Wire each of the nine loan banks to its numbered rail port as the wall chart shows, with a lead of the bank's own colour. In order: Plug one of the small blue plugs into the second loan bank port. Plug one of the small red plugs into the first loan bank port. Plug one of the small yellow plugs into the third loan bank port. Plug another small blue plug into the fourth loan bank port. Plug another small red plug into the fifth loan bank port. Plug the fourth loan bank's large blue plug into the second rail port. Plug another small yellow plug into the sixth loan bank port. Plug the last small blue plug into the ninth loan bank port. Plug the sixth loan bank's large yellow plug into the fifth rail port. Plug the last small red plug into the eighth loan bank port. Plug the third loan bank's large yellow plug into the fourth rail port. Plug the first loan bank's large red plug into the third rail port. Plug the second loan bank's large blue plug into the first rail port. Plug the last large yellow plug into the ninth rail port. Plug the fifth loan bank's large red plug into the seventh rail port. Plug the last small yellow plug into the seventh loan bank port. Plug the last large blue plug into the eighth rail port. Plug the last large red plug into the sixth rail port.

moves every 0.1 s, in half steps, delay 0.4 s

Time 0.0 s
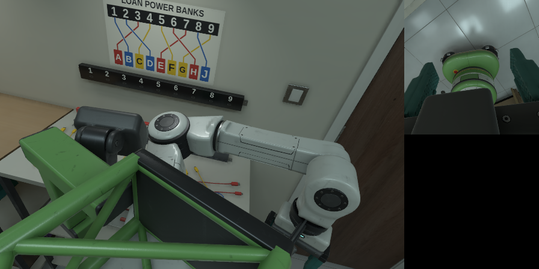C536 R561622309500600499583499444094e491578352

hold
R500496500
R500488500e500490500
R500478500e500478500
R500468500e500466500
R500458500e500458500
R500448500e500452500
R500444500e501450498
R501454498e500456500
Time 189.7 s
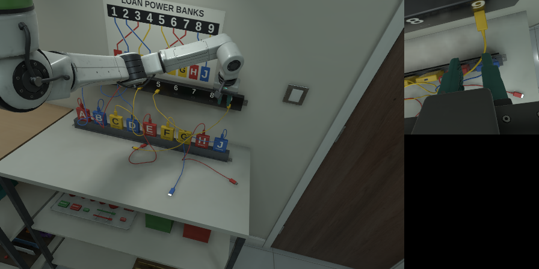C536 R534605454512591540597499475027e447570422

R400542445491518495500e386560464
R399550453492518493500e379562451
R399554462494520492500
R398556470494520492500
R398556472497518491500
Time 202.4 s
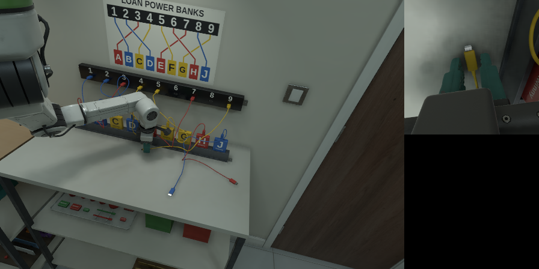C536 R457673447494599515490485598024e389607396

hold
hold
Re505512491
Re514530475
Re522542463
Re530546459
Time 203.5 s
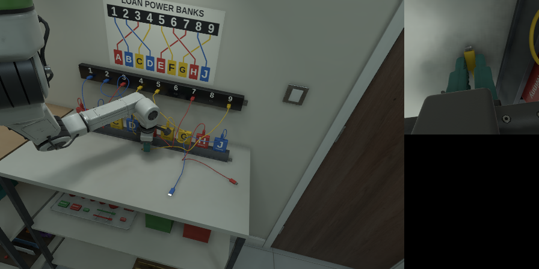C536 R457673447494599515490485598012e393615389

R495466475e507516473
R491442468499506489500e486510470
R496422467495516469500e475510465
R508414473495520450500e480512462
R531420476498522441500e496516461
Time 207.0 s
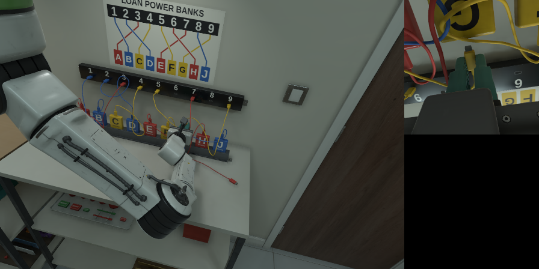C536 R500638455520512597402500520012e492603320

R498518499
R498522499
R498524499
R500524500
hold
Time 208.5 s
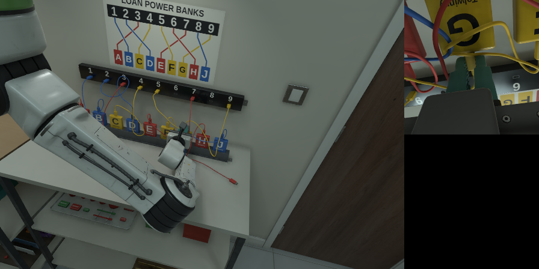C536 R499641455519510598402501519014e493601323

hold
R496496473500500500503
R490492444
R486480418501502503500
R481472406504504508500
R487470422517516526500
R491476449530528545500
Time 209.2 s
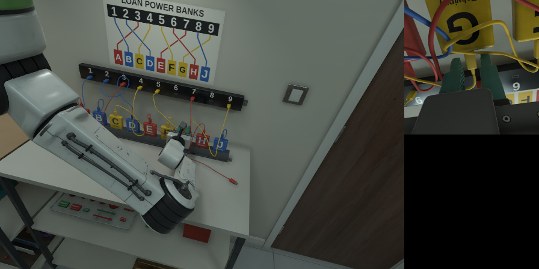C536 R499641453519510598402501519024e493601321

R491482468538532554500
R494482471542534553500
R496482472544534552500
R496484472544534552500
R498486472545534550500
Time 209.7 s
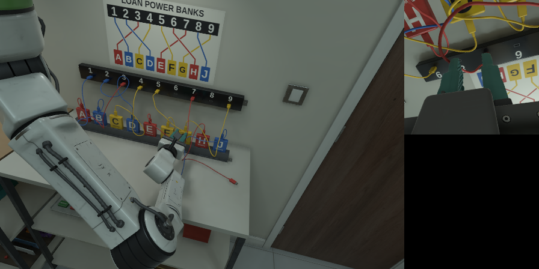C536 R495635434529504596406481529027e483603301

R500488473548534547500
R500490475549534545500
R500492475549536543500
R500492475552536540500
R500494473553536538500
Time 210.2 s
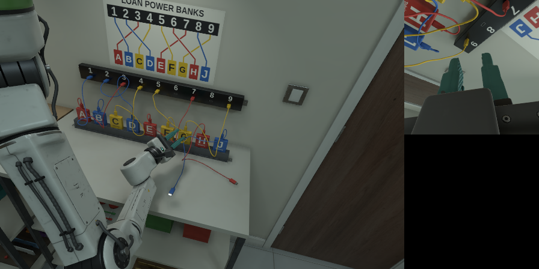C536 R494631426559488580439429535027e462619299

R502494473554538536500
R502496473554538534500
R502500475557538531500
R502504475558540529500
R501506477557542526500
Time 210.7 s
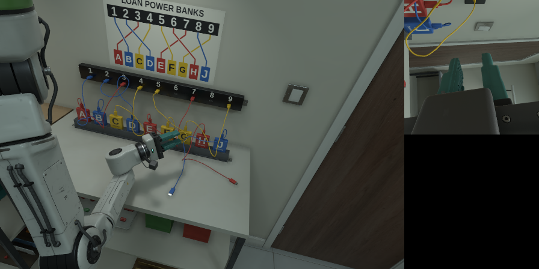C536 R494629419585484549479402506027e444629308

R501508477557542524500
R501512477558542523500
R500514479557544520500
R500516479555546517500
R502516482556548516500
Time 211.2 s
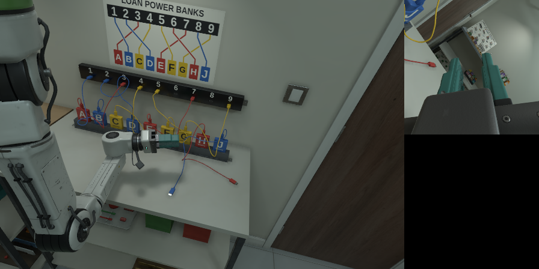C536 R494629413599494509499409458027e431636325

R502518482555550513500
R501518484555550511500
R501520484553550511500
R501520484551552510500
R500520485550556507500
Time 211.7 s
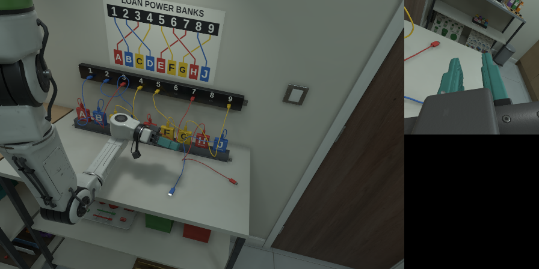C536 R494633407594516471485442420027e423636344

R500522485548558507500
R500522485549558505500e486476565
R502522486547558504500e474472567
R500524487544558506500e468466574
R500526487542560507500e470458581
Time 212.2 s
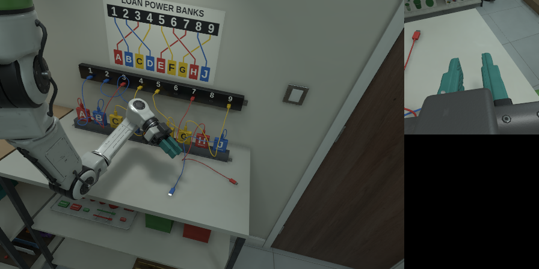C536 R494638403571543445447481417027e420633362

R500526485540562506500e473448586
R500526485540564506500e478438590
R498528485537564508500e489430593
R498530485535564509500e504422594
R500534485532564510500e520416590
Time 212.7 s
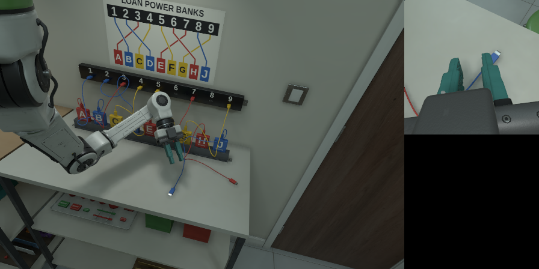C536 R495644399536571440411506455027e415625381

R500536485531560510500e535428570
R498544487519538506500e528466530
R498550487508516502500
R496534492
R499512496
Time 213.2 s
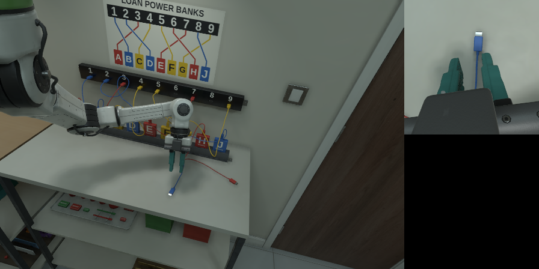C536 R494653395498591458401505515027e414606405

hold
hold
hold
R499520491500498500500
R495542484500496500500
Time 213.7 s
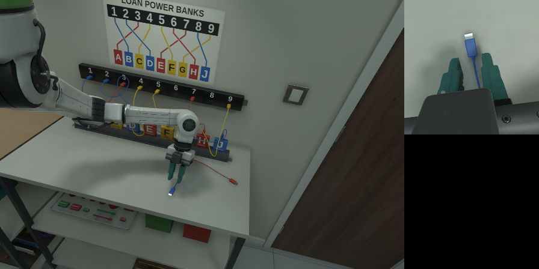C536 R494662393489594467406500533027e418603408

R493550481
R494544486
R497526491
R499508497
hold
R501500498500500500473
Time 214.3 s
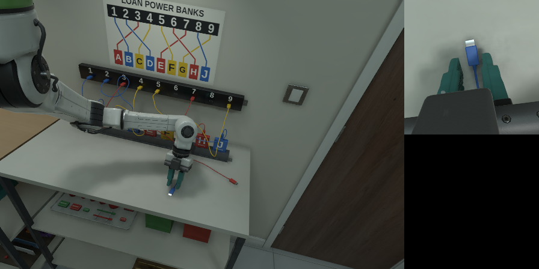C536 R493669390489594467405500531027e417606405

hold
hold
hold
hold
hold
hold
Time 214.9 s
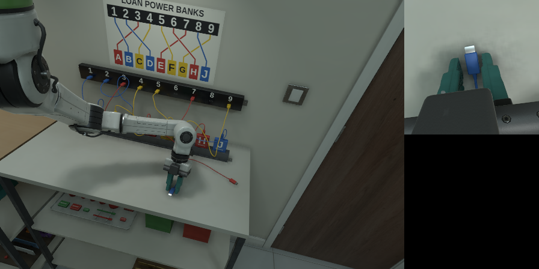C536 R493672389489594467405500531027e417607404

hold
R499472502
R501444504501496503500
R501424517508478509500
R501416530512456516500e505458537
R504418541515444519500e508440549
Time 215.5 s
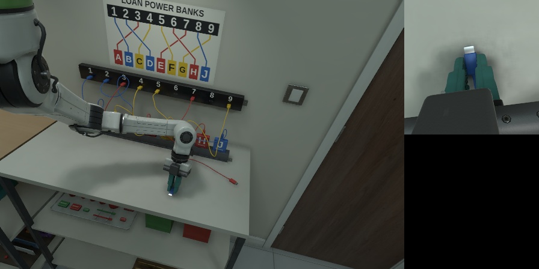C536 R493672389489594467405500531015e417607404

R506428548516438522500e513428552
R507436550519434521500e512438542
R508444553519434519500e512442535
R509450551520434515500e511444531
R510452549520432515500e509454524
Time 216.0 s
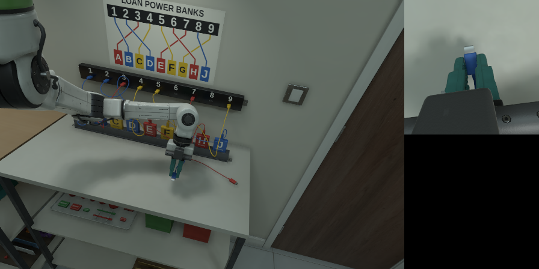C536 R493654395489595471401489505015e417598412

R511454545521432513500e510454522
R511456545522432509500e507446523
R511458543523432507500e507456517
R512460542523430505500e509470511
R515462538522430503500
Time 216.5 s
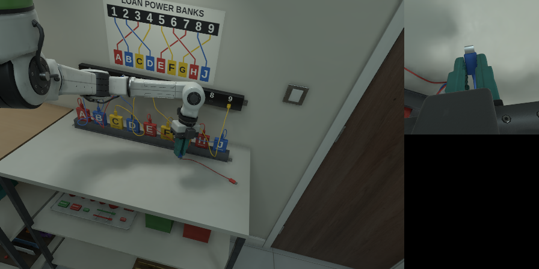C536 R496639408488597481419479445015e420583421

R515460538523430501500e509466511
R517462539521430498500e510452514
R520464538523432495500e509460511
R521468538521432492500e511478506
R525468541520430490500e511486504
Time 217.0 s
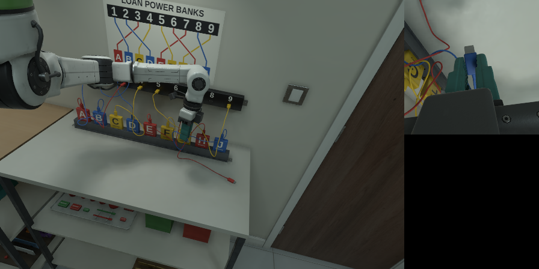C536 R499628420489599494470491405015e423573425

R525470546521430488500
R529474549521432486500
R531478554521434481500
R532484558519434479500
R535492563518436476500e517498499
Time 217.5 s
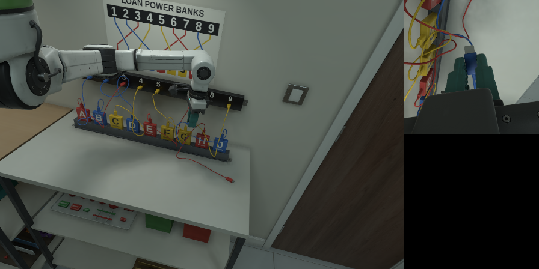C536 R505619430494599508532510406015e426565427

R537498568516438476500
R538500579515440473500
R535504582515446473500
R526502575510466482500
R518500562504486493500
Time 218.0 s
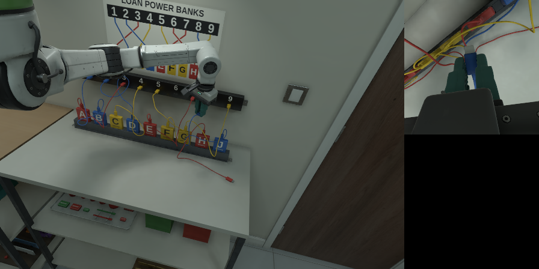C536 R513614445501597523582513444015e431564427

R509498538
hold
hold
hold
hold
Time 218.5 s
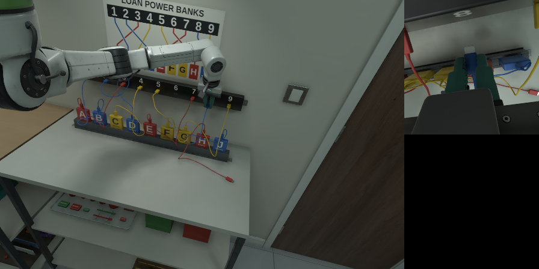C536 R521615464506594533598500480015e437565426

R505500510501498498500
R510500522
R510500522
R505500516
R503500511
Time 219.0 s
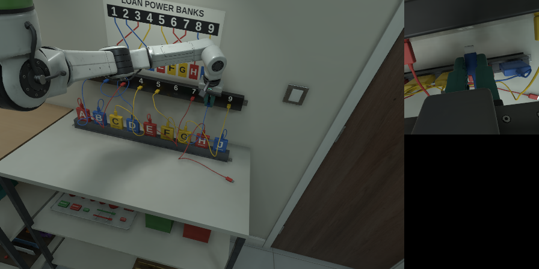C536 R522615466507594534598500480015e438565426

R501498511
R502500515
R504500522
R505500525
R505500525
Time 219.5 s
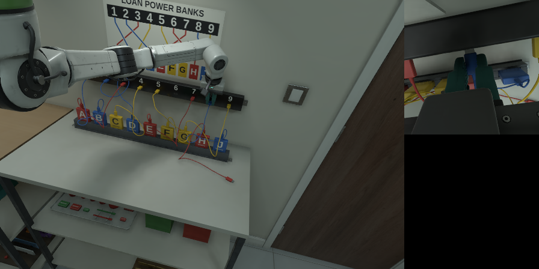C536 R524615471507594534598499481015e441564425

R503500518
hold
hold
R501500509
R500500500507500498512
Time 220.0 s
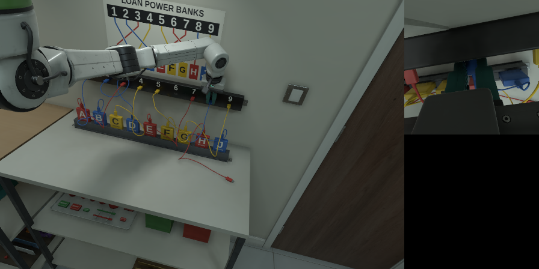C536 R524615473506595532598500481015e443563425

hold
R500500500
hold
hold
hold
hold
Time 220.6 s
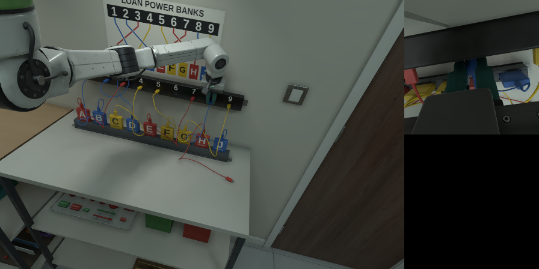C536 R524615473506594534598500481017e442564425

hold
R499476489500498500504
R498456472498502499500
R498452441497516503500
R501464412494532506500
R504480394491544508500e476504503
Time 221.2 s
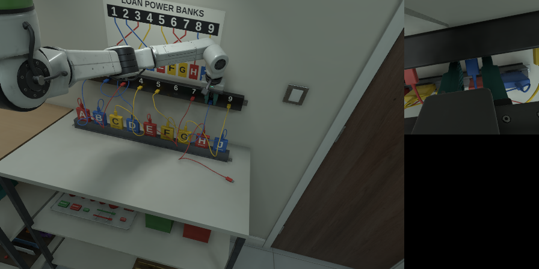C536 R524615473507594534598500481027e442564425

R503496390491548508500e479508502
R507508391492554506500e484514499
R513514393492556506500e490518497
R518522397492558504500e500524494
R526530403493560502500e509526492
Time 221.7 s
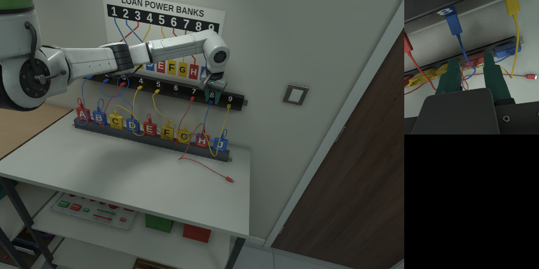C536 R524606456510595529593502462031e437563426

R534540412494560500500e516528490
R539550422494560498500
R537562430495560496500
R531574436497560495500
R525584447498558493500
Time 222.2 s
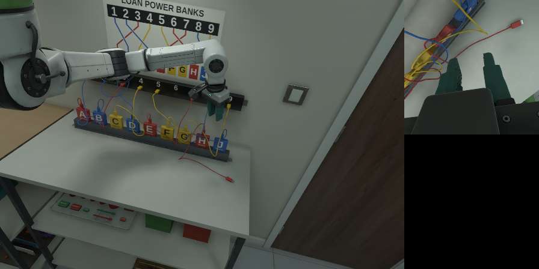C536 R527610429518597516562501422031e436568425

R526590458501556492500e502546480
R531594476501554492500e511542478
R538596493501552490500e520542475
R541600511501548490500e526542472
R537596522501540490500e528538471
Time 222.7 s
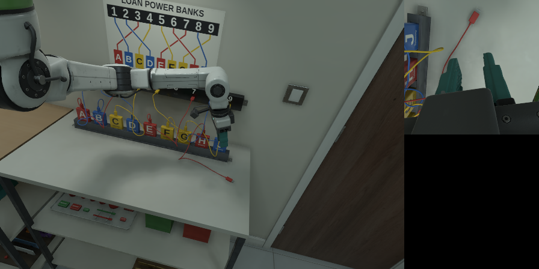C536 R536628410526597501512497401031e439579421

R524580524501524492500e524530476
R512560523501510496500
R506532514
R503510505
hold
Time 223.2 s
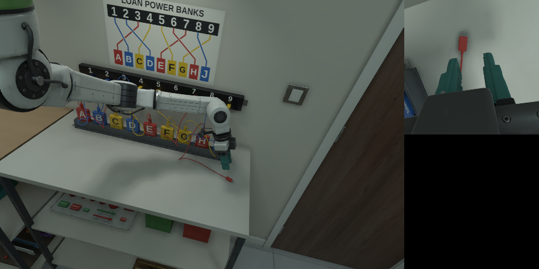C536 R545653409532594488468499405031e445590414

hold
R509522499500496500500
R516542497500494500500
R519550493
R516542497501498498500
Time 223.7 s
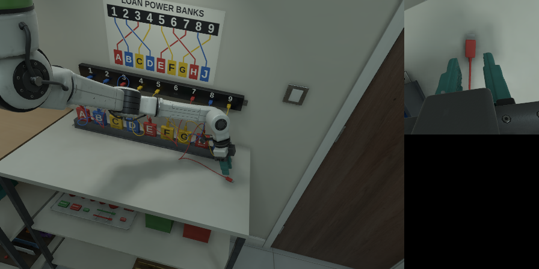C536 R547662412533594487463500407031e447593411

R509526497
R503508499
hold
R500500500500498500469
hold
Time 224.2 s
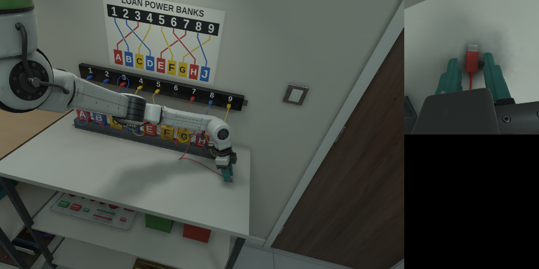C536 R551672411533594488466500406031e452596407

hold
hold
hold
hold
hold
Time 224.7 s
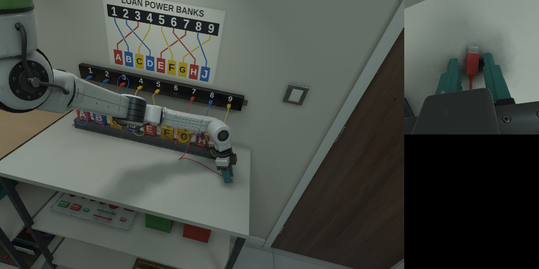C536 R551672411533593488467500406031e452597407

hold
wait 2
R498474493
R493446487
R476420482501490504500e466470533
R459406477498478508500e454464538
